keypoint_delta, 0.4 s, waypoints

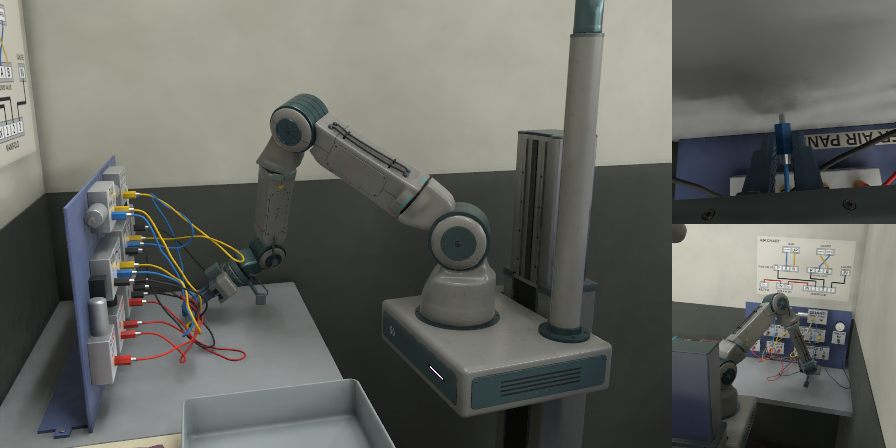R -347 519 1365, -82 55 -17, 20 1 -98, 13. Base. Camera 555, 0 23 97, 100 1 0

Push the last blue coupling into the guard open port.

R517488505503501488497500513 B500500500
